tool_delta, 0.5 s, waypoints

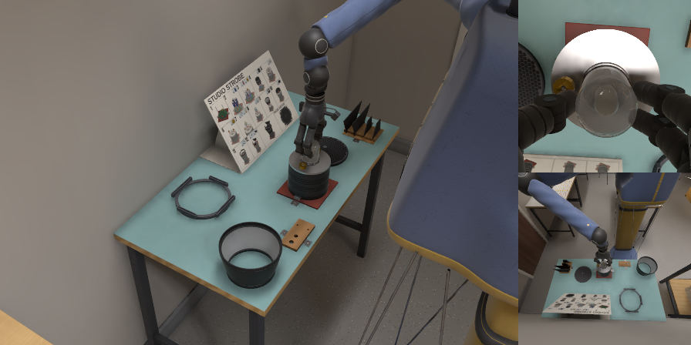R 173 1123 1458, 0 100 -1, -52 -1 -85, 48, tips 0 -35 176, 15 35 178, -15 35 178. Base. Camera 2070, 0 65 76, 100 0 0

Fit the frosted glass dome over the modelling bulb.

R500500477501499501511t500492500i500508500m500508500 B500501500
